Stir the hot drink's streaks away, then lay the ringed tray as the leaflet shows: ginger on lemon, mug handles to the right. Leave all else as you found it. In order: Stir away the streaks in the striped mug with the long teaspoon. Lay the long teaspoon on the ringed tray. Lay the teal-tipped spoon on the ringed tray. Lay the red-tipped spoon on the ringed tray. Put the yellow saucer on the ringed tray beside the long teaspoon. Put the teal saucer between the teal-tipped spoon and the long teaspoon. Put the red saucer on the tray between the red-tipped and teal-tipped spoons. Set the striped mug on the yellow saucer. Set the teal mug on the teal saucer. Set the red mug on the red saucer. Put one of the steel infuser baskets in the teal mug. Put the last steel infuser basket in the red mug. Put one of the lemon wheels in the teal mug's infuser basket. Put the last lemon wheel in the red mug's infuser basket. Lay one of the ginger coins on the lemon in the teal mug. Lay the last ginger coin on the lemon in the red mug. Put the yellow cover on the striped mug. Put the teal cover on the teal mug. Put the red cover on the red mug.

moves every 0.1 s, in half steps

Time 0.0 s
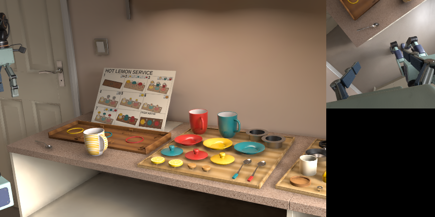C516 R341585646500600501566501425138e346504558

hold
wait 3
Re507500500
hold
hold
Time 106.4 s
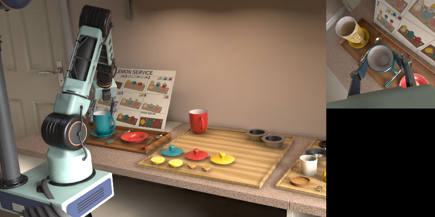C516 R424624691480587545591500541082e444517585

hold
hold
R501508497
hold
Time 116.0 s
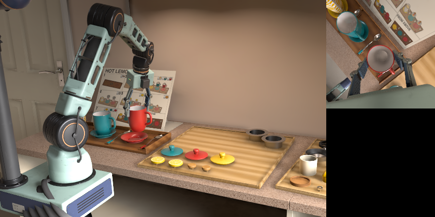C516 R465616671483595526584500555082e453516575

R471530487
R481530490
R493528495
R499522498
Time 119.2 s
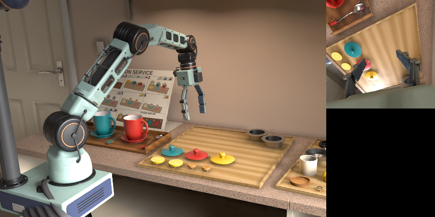C516 R528617651511599491560501580105e472533586

R606510476489486481500
R604510477489486481500
R609510476491484480500
R607510477491484480500
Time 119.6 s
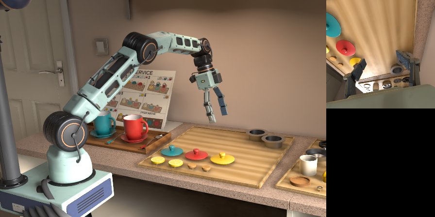C516 R551619646525596485551501586105e478542589

R609508474491484480500
R607510477492484479503
R609510476492484479503
R609510476492484479500
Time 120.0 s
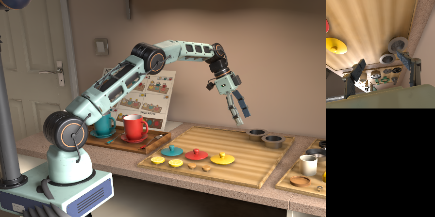C516 R574621640540590482541501591108e484552591

R607510477494484478500
R599510480495484480500
R579514484495488484500
R557518490497492488500
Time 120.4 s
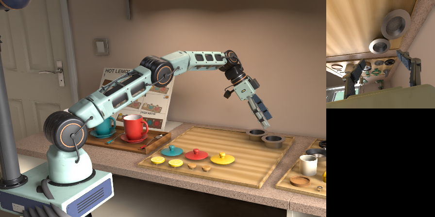C516 R595624634553583482531501595108e490563591

R529514497
R509506499
R501504502501498497500
hold
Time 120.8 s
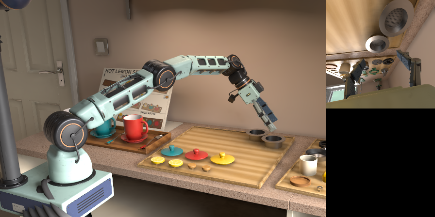C516 R599626634556581483529500596108e491564591

hold
hold
R499516498
R498534497
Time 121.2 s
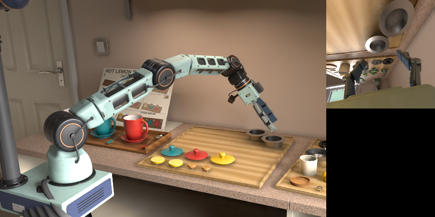C516 R599627634557581483529500596108e491563591

R498550497
R497556499
R497546499
R499532498
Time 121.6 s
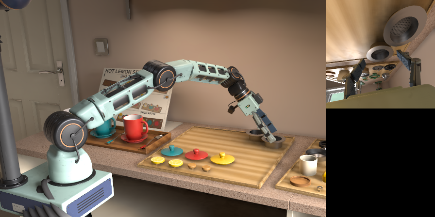C516 R598638633556581483529500596108e491565591

R500514500
hold
hold
R500500500500500500479
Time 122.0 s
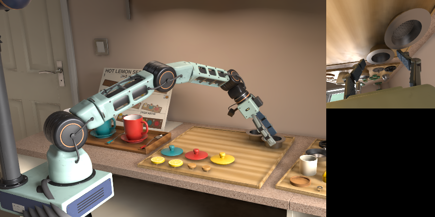C516 R598640633557581483529500596108e491566591

hold
hold
hold
hold
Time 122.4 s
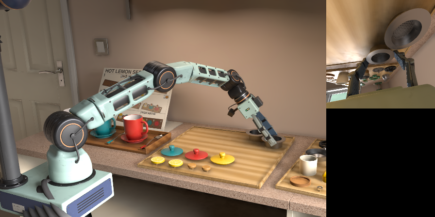C516 R598640633557581483529500596090e491566591

hold
R500500500500500500496
hold
hold
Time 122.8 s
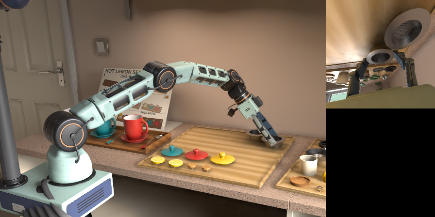C516 R598640633557581483529500596089e491566591

R500482500
R497464502
R474446508e488458491
R449442516500498500500
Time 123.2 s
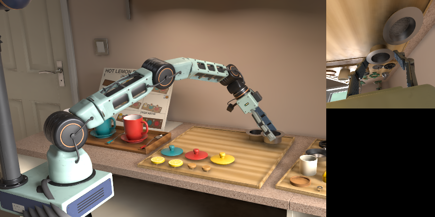C516 R596634634557581483529500596089e490561590

R423448524500496500500
R406466529499494503500
R398478531499494503500
R398482531498494501500
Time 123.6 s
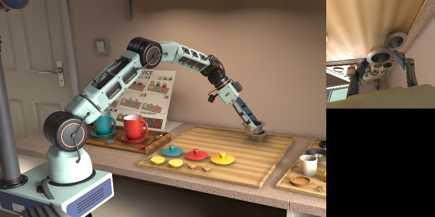C516 R577625640557581486524499597089e479543589

R398482531498494501500
R398482531499494503500
R398482531501496502500
R396482532500496500500
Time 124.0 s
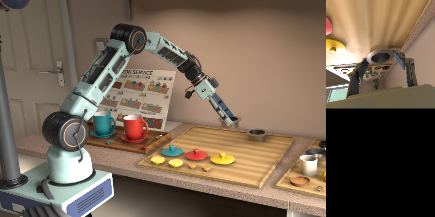C516 R555621647558581489520499598089e467532589

R396482532498494501500
R396482532499494503500
R398482531499494503500
R399482533498494501500e462480499
